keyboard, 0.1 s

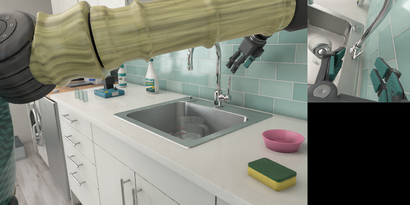R 359 131 1116, -24 71 66, 85 -18 50, 70. Camera 1262, -1 24 97, 100 5 0

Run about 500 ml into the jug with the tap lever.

esc
